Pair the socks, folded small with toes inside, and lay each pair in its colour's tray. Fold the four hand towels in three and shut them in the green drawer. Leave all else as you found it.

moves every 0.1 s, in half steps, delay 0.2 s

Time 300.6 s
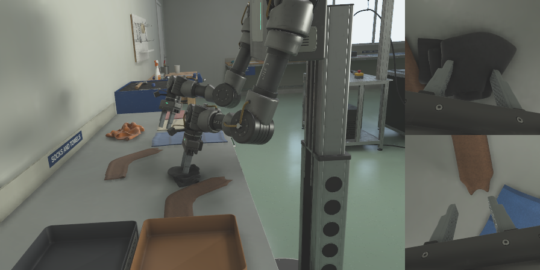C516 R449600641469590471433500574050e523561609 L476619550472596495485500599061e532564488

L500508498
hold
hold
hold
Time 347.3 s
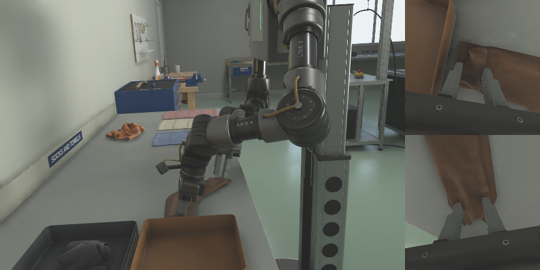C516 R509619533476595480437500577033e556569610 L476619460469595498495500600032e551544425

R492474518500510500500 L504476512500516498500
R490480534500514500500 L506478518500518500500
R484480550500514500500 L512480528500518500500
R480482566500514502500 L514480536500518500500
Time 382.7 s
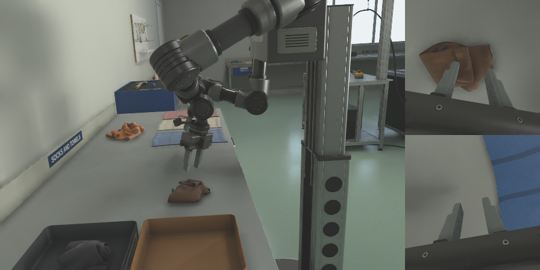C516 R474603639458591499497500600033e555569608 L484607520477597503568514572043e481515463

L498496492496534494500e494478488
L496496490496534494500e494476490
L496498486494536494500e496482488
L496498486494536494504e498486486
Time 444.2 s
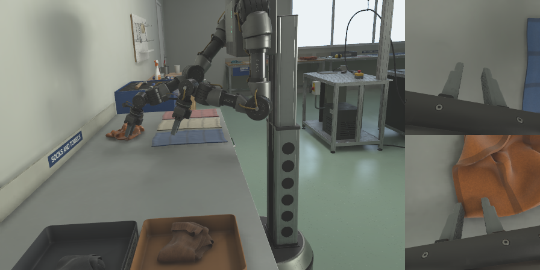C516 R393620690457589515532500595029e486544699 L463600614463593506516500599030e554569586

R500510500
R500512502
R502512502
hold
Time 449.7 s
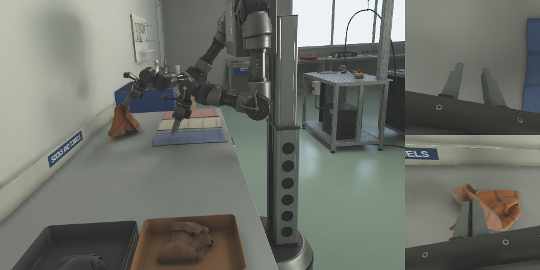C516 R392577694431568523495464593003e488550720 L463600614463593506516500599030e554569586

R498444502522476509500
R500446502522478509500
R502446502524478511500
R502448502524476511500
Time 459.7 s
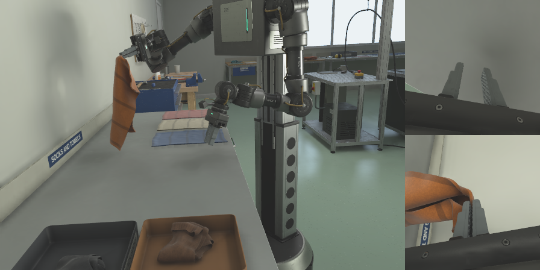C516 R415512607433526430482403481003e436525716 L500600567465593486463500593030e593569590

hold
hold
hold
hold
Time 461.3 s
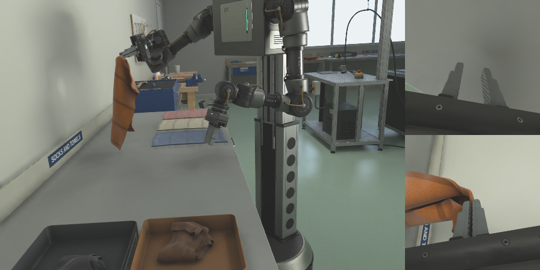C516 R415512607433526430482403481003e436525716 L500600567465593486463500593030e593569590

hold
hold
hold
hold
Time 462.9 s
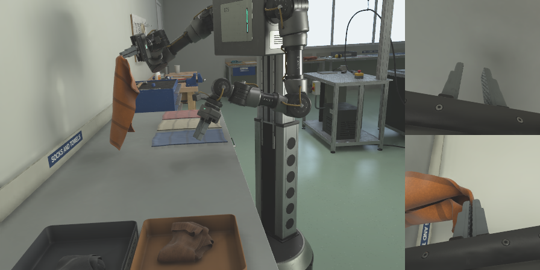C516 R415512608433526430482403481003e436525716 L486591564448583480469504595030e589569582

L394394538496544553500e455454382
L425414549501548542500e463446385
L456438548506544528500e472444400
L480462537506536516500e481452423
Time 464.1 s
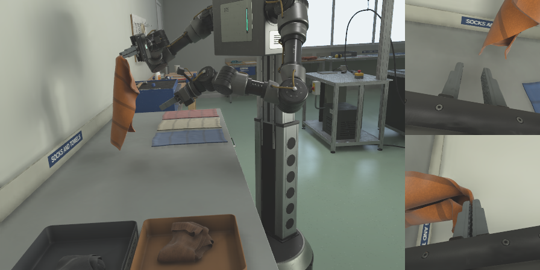C516 R415512607433526430482403481003e436525716 L457562574413547513515500599030e575552541

hold
hold
hold
hold
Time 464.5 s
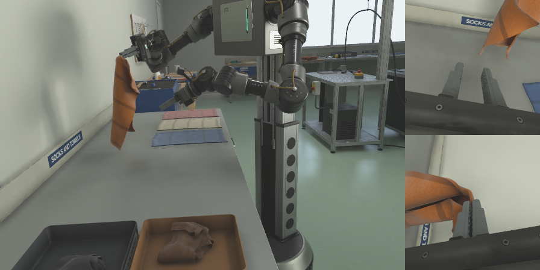C516 R415512607433526430482403481003e436525716 L457562574413547513515500599030e575552541

hold
hold
hold
hold
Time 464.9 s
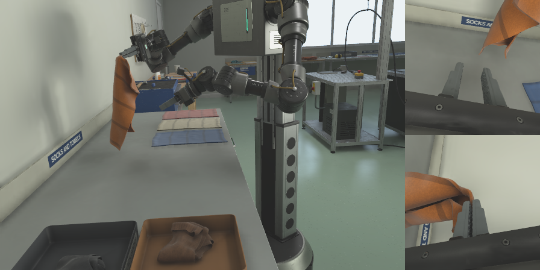C516 R415512607433526430482403481003e436525716 L457562574413547513515500599030e575552541

hold
hold
hold
hold
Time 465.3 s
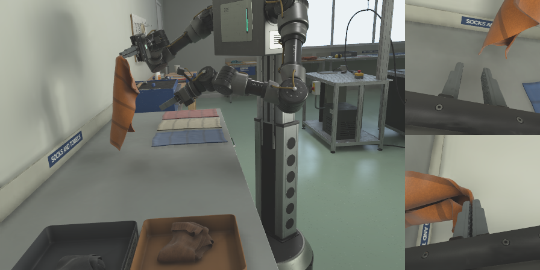C516 R415512607433526430482403481003e436525716 L457562574413547513515500599030e575552541

hold
hold
hold
hold
hold
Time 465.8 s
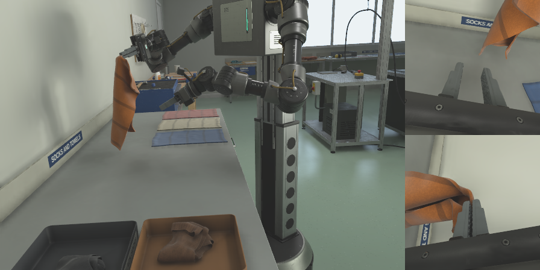C516 R415512607433526430482403481003e436525716 L457562574413547513515500599030e575552541

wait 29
L491488496502514504500
L482478495504528505504
L477472492506534506500
L478474493506534506506
L480472494506534506500
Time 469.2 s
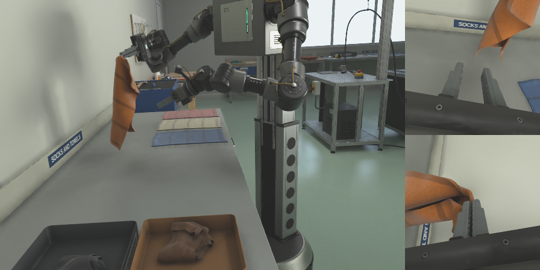C516 R415512608433526430482403481003e436525716 L454560574414545524527499596030e573549538

L482472495506536506500
L483472496506536506500
L482472495504534505504
L481472497504534505500
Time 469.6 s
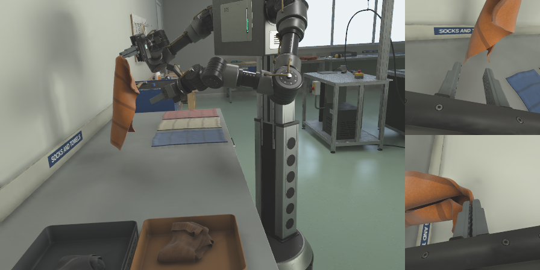C516 R415512607433526430482403481003e436525716 L450554572421539546549497587036e566541530

L479474498504534508500
L477474506504536508500
L471474515506536506503
L464472529506538506500
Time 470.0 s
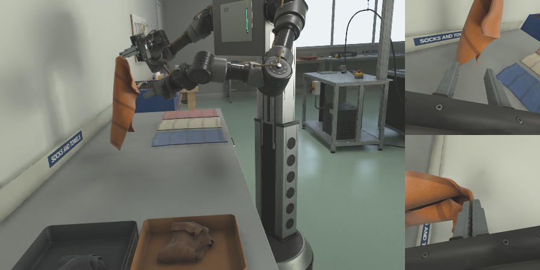C516 R415512607433526430482403481003e436525716 L446549572433534565569497572040e556533527

L456474541506538506500
L451474549504538508500
L450476551504536508500
L467484531502522504500
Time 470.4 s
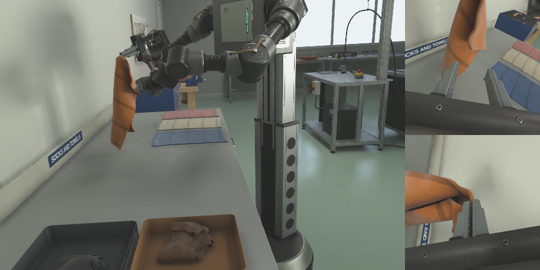C516 R415512607433526431482403481003e436525716 L438544578451528583586499551043e538522528

L488492511
hold
hold
hold
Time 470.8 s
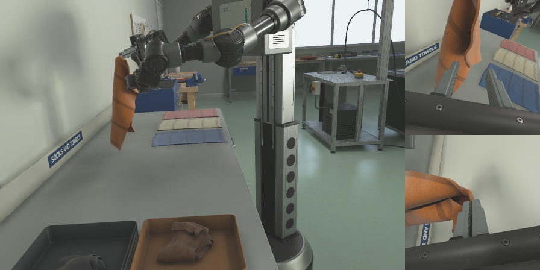C516 R415513608433526430482403481003e436525716 L433541584462526589592500539043e521508536

hold
hold
L497500505
hold
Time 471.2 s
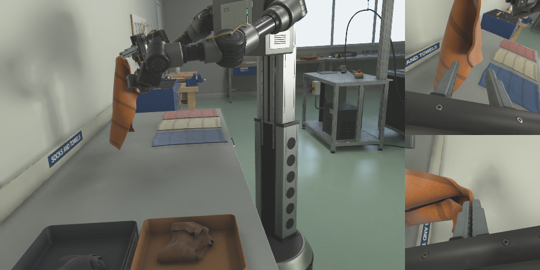C516 R415512607433526430482403481003e436525716 L433541583462526589592500540043e521509535

L500500500
hold
hold
hold
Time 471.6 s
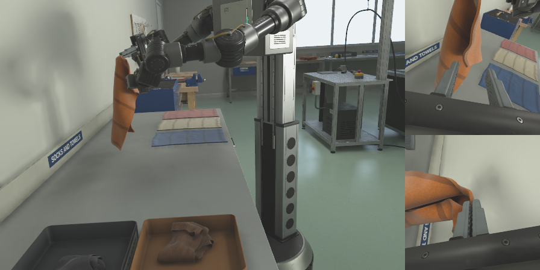C516 R415512607433526430482403481003e436525716 L433541584462526589592500540043e521509536

hold
hold
hold
hold
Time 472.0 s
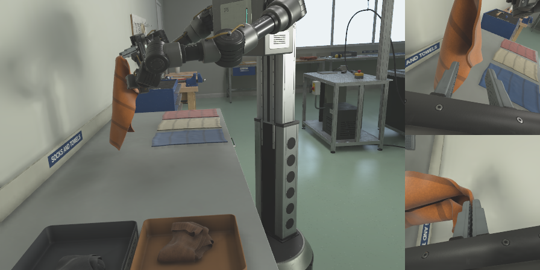C516 R415512607433526430482403481003e436525716 L433541584462526589592500540043e520509536

hold
hold
hold
hold
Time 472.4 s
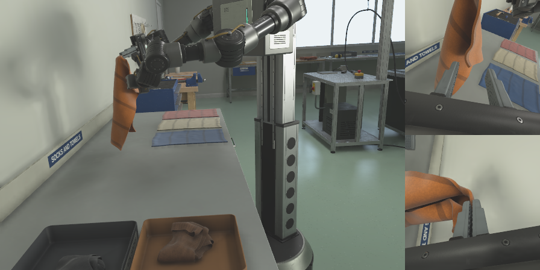C516 R415512607433526430482403481003e436525716 L433541584462526589592500540043e520509536

hold
hold
hold
hold
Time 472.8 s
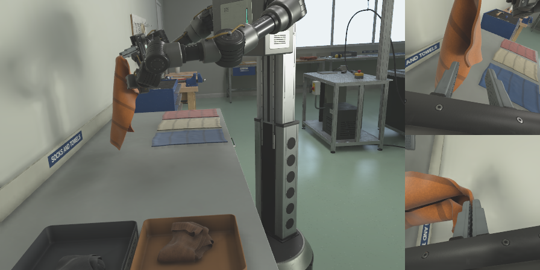C516 R415512607433526430482403481003e436525716 L433541584462526589592500540043e520509536

hold
hold
hold
hold
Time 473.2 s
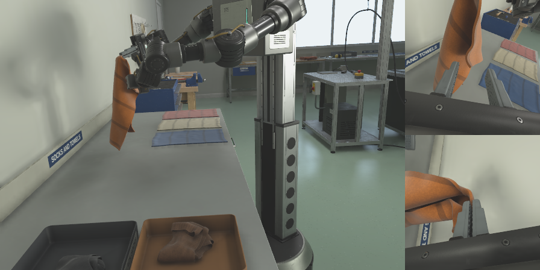C516 R415512607433526430482403481003e436525716 L433541584462526589592500540043e520509536

hold
hold
hold
hold
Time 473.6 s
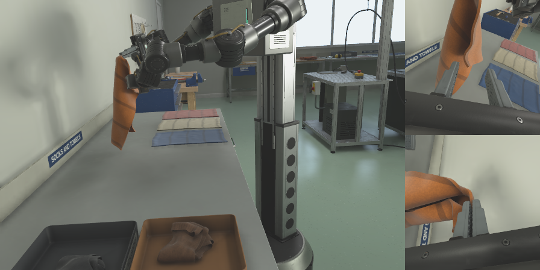C516 R415512607433526430482403481003e436525716 L433541584462526589592500540043e520509536

hold
hold
hold
hold
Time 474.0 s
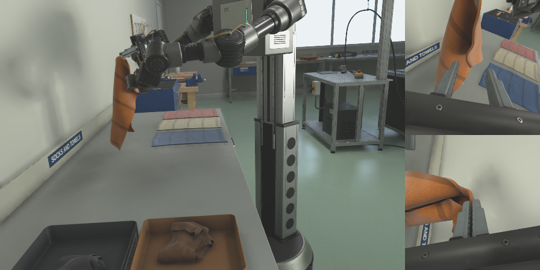C516 R415512607433526430482403481003e436525716 L433541584462526589592500540043e520509536

hold
hold
hold
hold
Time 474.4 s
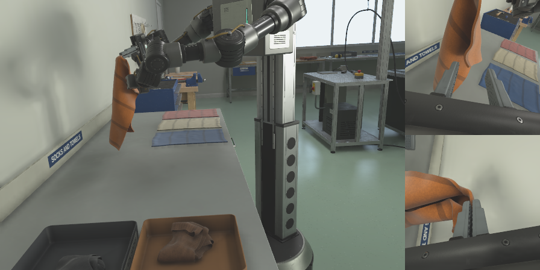C516 R415512607433526430482403481003e436525716 L433541584462526589592500540043e520509536

hold
hold
hold
hold
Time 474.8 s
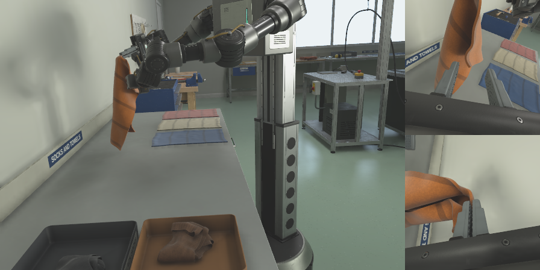C516 R415512607433526430482403481003e436525716 L433541584462526589592500540043e520509536

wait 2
L497502512
L492506523
L489508528
L489508528
L489508528
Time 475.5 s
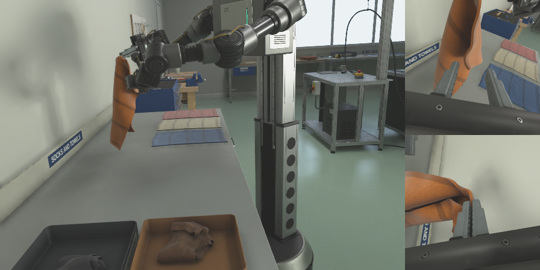C516 R415512607433526430482403481003e436525716 L432542587462526589592500540043e520509537

L489508528500500500497
L489508528
L490508529
L489508528
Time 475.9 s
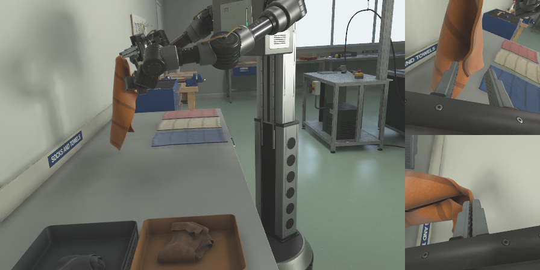C516 R415512607433526430482403481003e436525716 L429543592462526589592500540043e518511540

L490508527
L493506517
hold
hold
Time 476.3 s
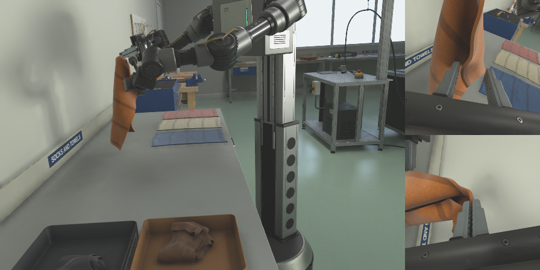C516 R415512607433526430482403481003e436525716 L427545598462526589592500539040e515512544

hold
hold
hold
L503498499
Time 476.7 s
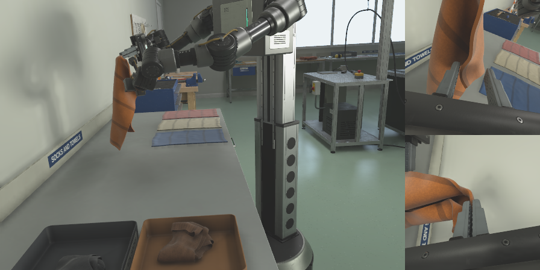C516 R415512607433526430482403481003e436525716 L427545598462526589592500540040e515512545

L504498498
hold
hold
hold
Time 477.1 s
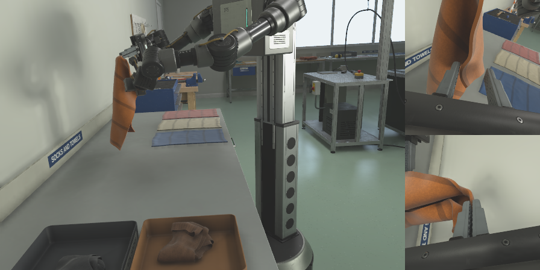C516 R415512607433526430482403481003e436525716 L427545598462526589592500540040e516512544

hold
hold
hold
L500498500500500500460
hold
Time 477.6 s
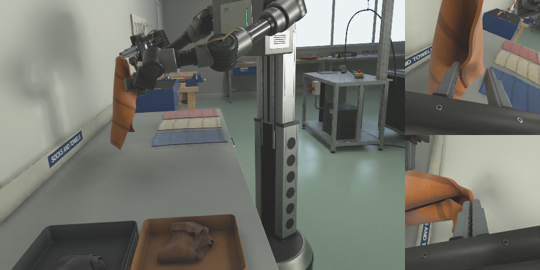C516 R415512607433526430482403481003e436525716 L427545598462526589592500540040e516512544

hold
hold
hold
hold
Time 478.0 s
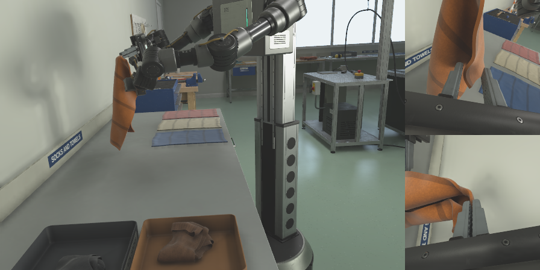C516 R415512607433526430482403481003e436525716 L427545598462526589592500540024e516512544

hold
hold
hold
hold
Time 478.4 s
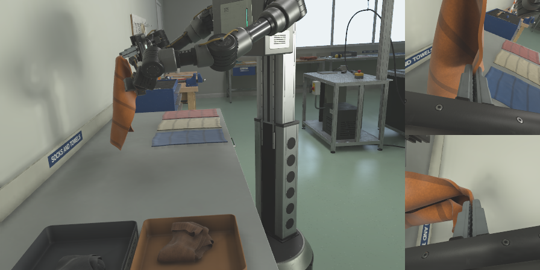C516 R415512607433526430482403481003e436525716 L427545598462526589592500540003e516512544

hold
hold
hold
hold
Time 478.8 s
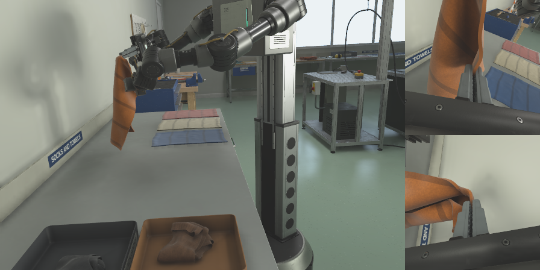C516 R415512607433526430482403481003e436525716 L427545598462526589592500540003e516512544

R501500498 L501500498497500501500
R502500494501498498500 L505494489489496502500
R499500494502498494500 L511486476480490506500
R497502493503498492500 L515482467473486508500
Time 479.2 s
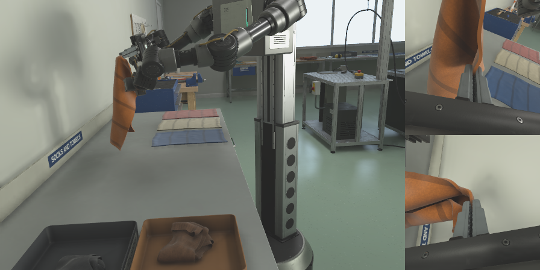C516 R415513607433526430482404481003e436525716 L427545598461527588592501540003e516512544

R496506492504498491500 L516482465472486510500
R497508491504498491500 L512480467472486510500
R496506492504498491500 L509480468473484508500
R497508491504498491500 L508482469473484508500
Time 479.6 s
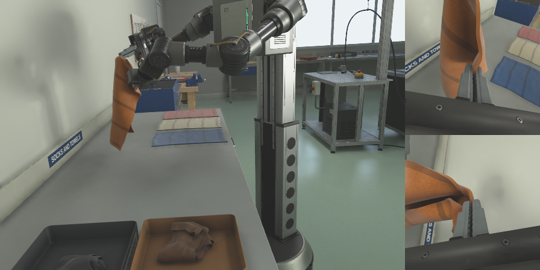C516 R415512606436530430477405480003e432518712 L430541591452540578587514547003e524515536

R495506489504498491500 L509482468473486508500
R498506489504498491500 L509480468470486509500
R499504487504498491500 L509480465470486509500
R499504487503498492500 L510480466471486507500
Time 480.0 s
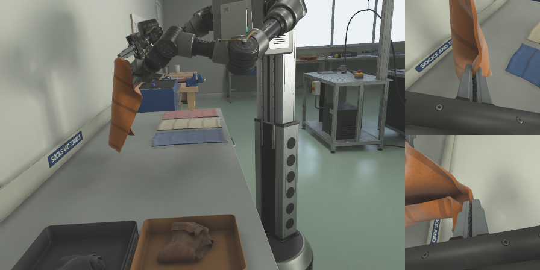C516 R414514604439536429471407477003e429513708 L431538585442551563581529551003e531515530

R499504487503498492500 L508480467473486508500
R497504486503498492500 L508478467472486510500
R499506487504496491500 L506480468472486510500
R500508486504496491500 L507478464471486507500
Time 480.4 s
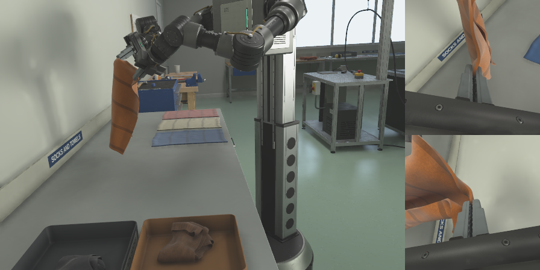C516 R414515601442540429467409476003e427510704 L433534579434557548574542552003e534511525

R501506484501498491500 L507478464471486507500
R500506481501498491500 L506478466470486509500
R500506481503498492500 L504478464470484509500
R500506481503498492500 L504478464473484508500
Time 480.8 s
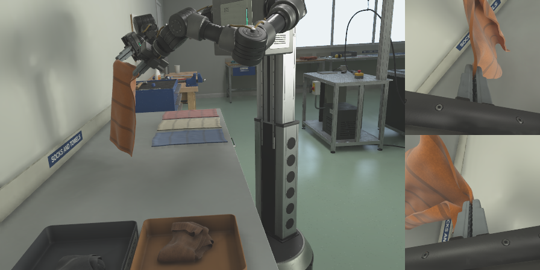C516 R414516598446545429461412473003e427508701 L435529571426561527565558548003e536507522

R503508481503498492500 L504478464473486508500
R500510481504498491500 L503476463470486509500
R502510479504498491500 L503476463470486509500
R503510478503498492500 L501476465471486507500
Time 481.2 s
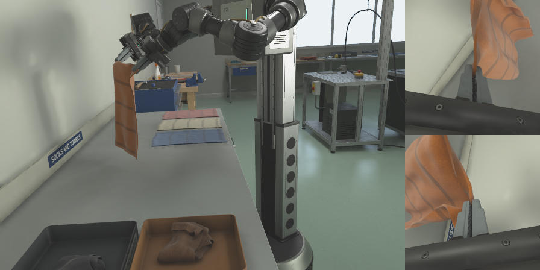C516 R414518594450550429457415471003e427508697 L435525563420559507556571542003e536503520

R502508479503498492500 L501476465474486507500
R502504487 L503484478482490505500
R501502496
hold
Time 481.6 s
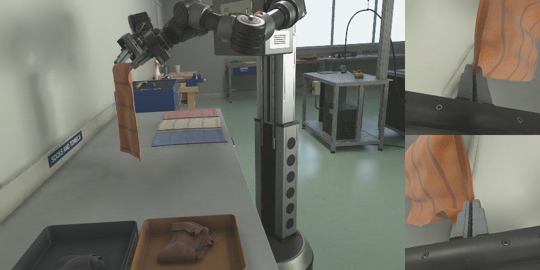C516 R414520589454554429452418468003e427507693 L436520556417555488549581532003e534499519

hold
hold
L500500500
hold
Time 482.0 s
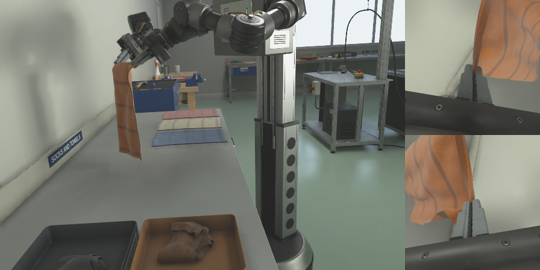C516 R414520589454554429452418468003e427507692 L436520556417554487548582531003e534499520

hold
hold
hold
hold
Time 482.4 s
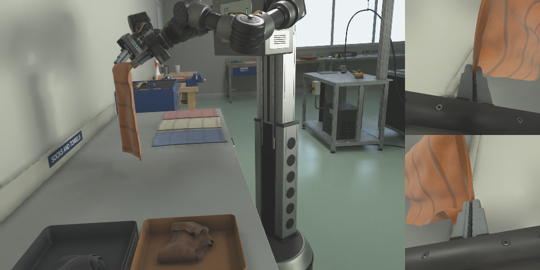C516 R414520589454554429452418468003e427507692 L436520556417554487548582531003e534499520

hold
hold
hold
hold
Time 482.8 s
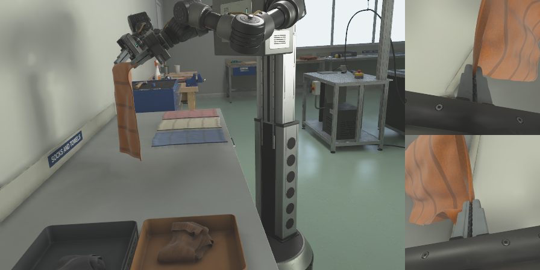C516 R414520589454554429452418468003e427507692 L436520556417554487548582531003e534499520

hold
hold
hold
hold
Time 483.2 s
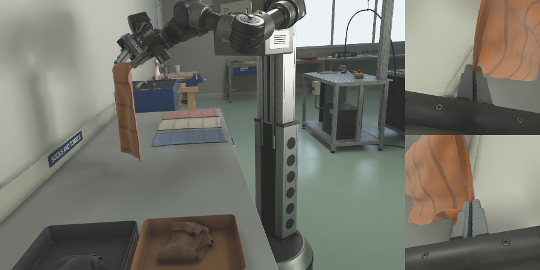C516 R414520589454554429452418468003e427507692 L436520556417554487548582531003e534499520

hold
hold
hold
hold
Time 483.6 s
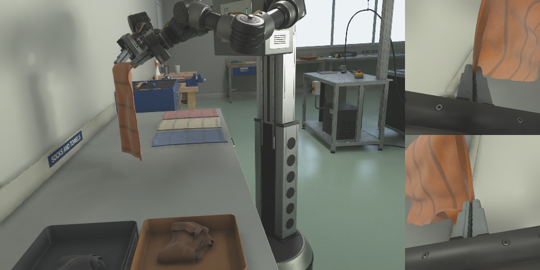C516 R414520589454554429452418468003e427507692 L436520556417554487548582531003e534499520

hold
hold
hold
hold
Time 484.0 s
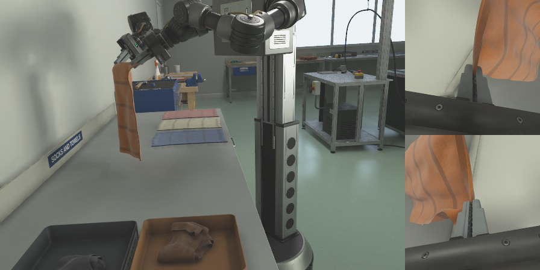C516 R414520589454554429452418468003e427507692 L436520556417554487548582531003e534499520

hold
hold
hold
hold
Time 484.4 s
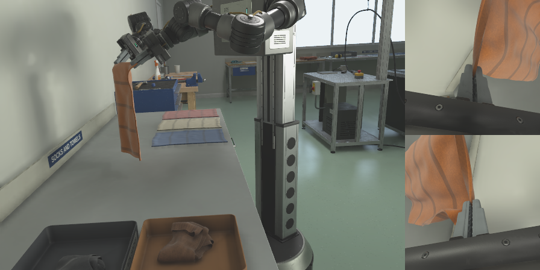C516 R414520589454554429452418468003e427507692 L436520556417554487548582531003e534499520

hold
hold
R504506501499494487500 L502496504501500503500
R509512501497488476500 L502492508502498504500
R512516500495486471500 L501490510501498506500
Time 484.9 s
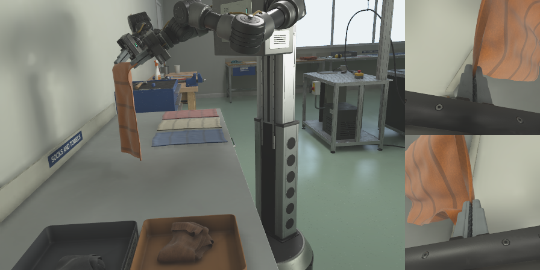C516 R414520589454554429452418468003e427507692 L436520556417554487548582531003e534499520

R512514500495486471500 L501488510501498506500
R513514499495486471500 L503490509502498504500
R514516497496484469500 L504490508502498504500
R517516497498484470500 L503490507502498504500
